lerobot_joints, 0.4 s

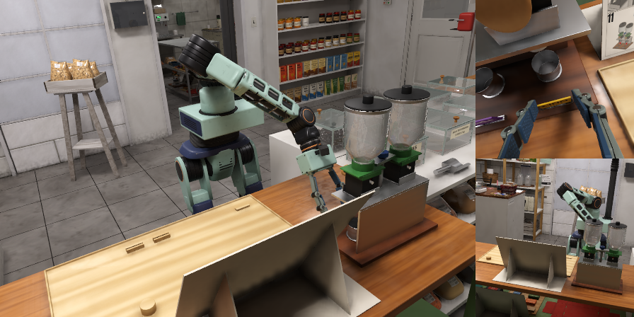R joints 37 69 57 118 51 -51 -77, 594 62 58, 57 -2 -82, -3 -100 0, 67. Torso joints 439. Base. Camera 1256 -618 647, -80 45 -41, 52 85 -8
{"j1.pos": 37.4, "j2.pos": 69.4, "j3.pos": 56.8, "j4.pos": 118.0, "j5.pos": 50.6, "j6.pos": -51.1, "j7.pos": -77.1, "grip.pos": 48, "t1.pos": 438.7, "forward.pos": 0.0, "left.pos": 0.0, "turn_left.pos": 0.0}

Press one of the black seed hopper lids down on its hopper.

{"j1.pos": 40.1, "j2.pos": 64.8, "j3.pos": 59.1, "j4.pos": 123.5, "j5.pos": 51.9, "j6.pos": -50.7, "j7.pos": -75.9, "grip.pos": 77, "t1.pos": 438.8, "forward.pos": 0.0, "left.pos": 0.1, "turn_left.pos": 0.0}
